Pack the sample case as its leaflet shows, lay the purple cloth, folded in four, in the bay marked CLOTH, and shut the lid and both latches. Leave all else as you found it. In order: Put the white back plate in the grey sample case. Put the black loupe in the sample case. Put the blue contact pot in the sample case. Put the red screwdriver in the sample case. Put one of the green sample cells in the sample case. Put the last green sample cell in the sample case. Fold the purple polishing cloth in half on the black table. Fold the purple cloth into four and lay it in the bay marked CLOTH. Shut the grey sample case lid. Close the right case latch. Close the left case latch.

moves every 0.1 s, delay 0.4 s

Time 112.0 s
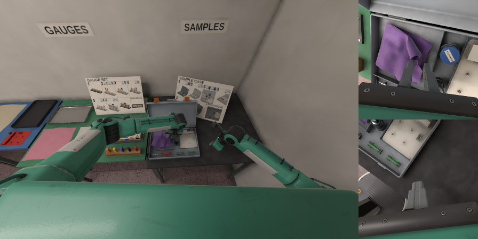C553 R548676334474594523566500575000e626629254 L480694359469595504595530507020e417613319

L499515500500500494500
hold
L500496498
L500483497
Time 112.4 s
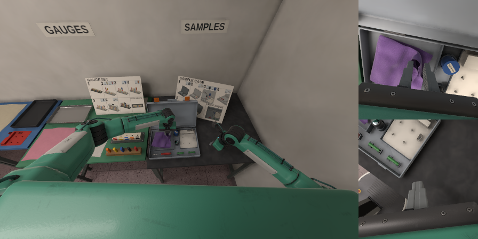C553 R548676334474594523566500575000e627629254 L477697365495600500600505505020e406613315

L500470493501500500540
L500460488502500500540e483485503
L501455483503500500540e481484503
L502454479504500500536e482485502
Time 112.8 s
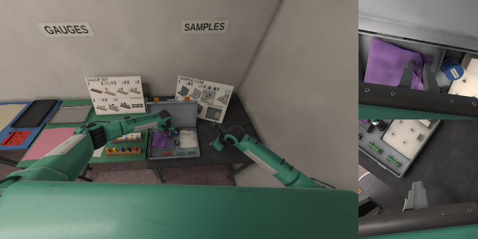C553 R548676334474594523566500575000e626629254 L477700365500600500600500505020e405615313

L503458478504500500500
L502467483504500500500
L501479488
L500491494501500501500
